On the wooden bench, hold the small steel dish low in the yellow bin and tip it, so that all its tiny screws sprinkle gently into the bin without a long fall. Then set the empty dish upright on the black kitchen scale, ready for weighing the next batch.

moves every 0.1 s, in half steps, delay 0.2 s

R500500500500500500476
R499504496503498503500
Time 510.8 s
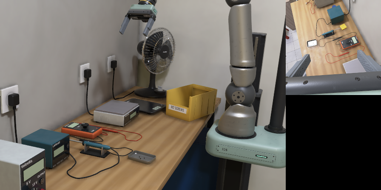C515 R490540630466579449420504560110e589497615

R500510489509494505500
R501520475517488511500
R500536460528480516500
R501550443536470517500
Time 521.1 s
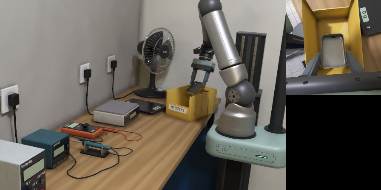C515 R573609707477594474425500566059e569510647

R496514494528500474500
R495514496528500474500
R497514497528500474500
R499514497528500476500
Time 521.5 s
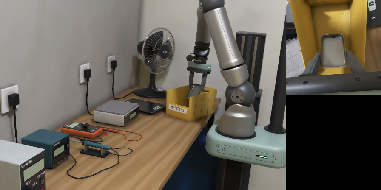C515 R572613706496600496425500566059e568506633

R501514498528502476500
R500514500528502474500e442518449
R500512500528500474500e427530448
R500512500530498475500
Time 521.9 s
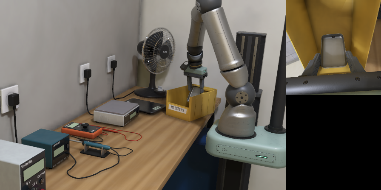C515 R572616705515597517426500567059e563505623

R502510501530500475500
R499508502528500474500
R499510502528500474500
R500510500528500476500
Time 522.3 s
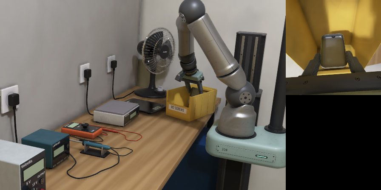C515 R572618705534586538426500567059e546514611

R501508498528500476500
R500506500528500476500
R500506500525500477500
R500506500521500482500
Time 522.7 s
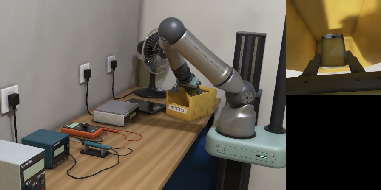C515 R572620705549568555425500567059e527532599

R501504498518500485500
R501502498515500486500
R498502499512500490500
R500502500506500494500
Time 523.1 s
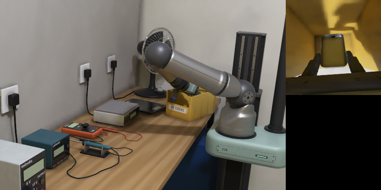C515 R572621705557551564425500567059e515554589

R501500498503500497500
hold
R500500500
hold
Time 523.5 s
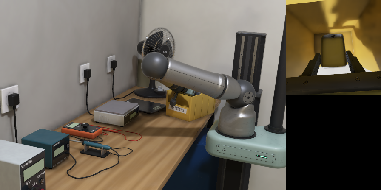C515 R572621705559546567425500567059e513563585

hold
hold
hold
R499496497497500501500
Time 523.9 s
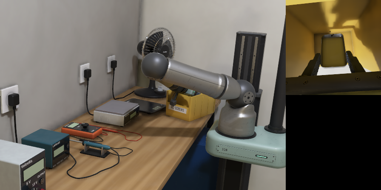C515 R572621705559546566425500567059e513563585

R497490497492502506500
R496480494485504512500
R493470491481504519500
R490458488474506525500
